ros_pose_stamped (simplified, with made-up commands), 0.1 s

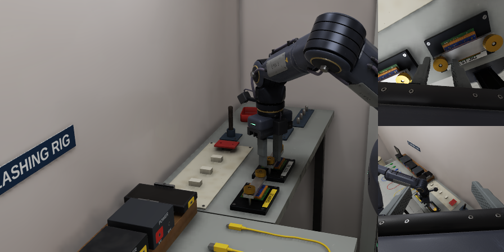R 326 -115 583, 59 70 -41, 77 -64 1, 110. L 405 190 50, 0 0 -100, -50 -86 0, 38. Camera 69 1428 619, 38 -86 -35, -92 -39 -5
right_pose: {position: {x: 0.3263, y: -0.1146, z: 0.5834}, orientation: {x: -0.760, y: -0.357, z: -0.495, w: 0.225}}
right_gripper: {position: 0.1100}
left_pose: {position: {x: 0.4049, y: 0.1895, z: 0.0500}, orientation: {x: -0.965, y: 0.261, z: -0.001, w: 0.001}}
left_gripper: {position: 0.0377}

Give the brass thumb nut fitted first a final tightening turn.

right_pose: {position: {x: 0.3263, y: -0.1144, z: 0.5834}, orientation: {x: -0.760, y: -0.357, z: -0.495, w: 0.225}}
left_pose: {position: {x: 0.4051, y: 0.1891, z: 0.0567}, orientation: {x: -0.967, y: 0.254, z: -0.001, w: 0.001}}
left_gripper: {position: 0.0407}
